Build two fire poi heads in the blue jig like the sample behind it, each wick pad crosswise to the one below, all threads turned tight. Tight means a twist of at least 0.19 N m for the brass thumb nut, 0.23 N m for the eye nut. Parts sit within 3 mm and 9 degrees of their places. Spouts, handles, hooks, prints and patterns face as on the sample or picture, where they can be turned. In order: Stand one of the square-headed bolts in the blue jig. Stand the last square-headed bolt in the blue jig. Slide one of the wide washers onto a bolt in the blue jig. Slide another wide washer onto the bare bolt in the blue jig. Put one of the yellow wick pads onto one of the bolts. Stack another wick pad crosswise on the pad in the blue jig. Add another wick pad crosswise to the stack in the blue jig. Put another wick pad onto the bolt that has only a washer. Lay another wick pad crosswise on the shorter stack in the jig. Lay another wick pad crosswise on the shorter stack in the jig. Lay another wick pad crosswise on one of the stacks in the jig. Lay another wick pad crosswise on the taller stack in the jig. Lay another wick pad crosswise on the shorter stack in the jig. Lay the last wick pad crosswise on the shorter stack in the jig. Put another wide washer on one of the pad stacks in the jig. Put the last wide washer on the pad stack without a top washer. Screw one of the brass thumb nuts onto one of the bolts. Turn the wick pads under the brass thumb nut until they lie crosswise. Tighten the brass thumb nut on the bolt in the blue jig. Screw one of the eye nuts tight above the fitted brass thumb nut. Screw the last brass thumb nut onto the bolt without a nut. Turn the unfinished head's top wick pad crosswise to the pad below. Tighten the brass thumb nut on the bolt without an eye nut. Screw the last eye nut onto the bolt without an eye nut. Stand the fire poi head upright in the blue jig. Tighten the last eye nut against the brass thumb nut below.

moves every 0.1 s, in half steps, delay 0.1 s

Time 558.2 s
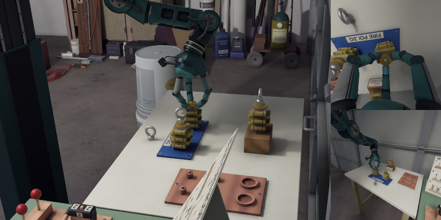C525 R513637564500600501568499574034t500475653i522513652m478513653e459562581

R498500501500386500500
R497500499500386500500
R497500499500386500500
R497500499499386498500
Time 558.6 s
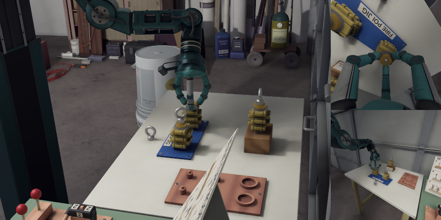C525 R513637564500600501501499600034t500475653i522513652m478513653e447570583

R497500499499386498500
R499502498499400498500
R502500499499420498500
R502500499499452498500
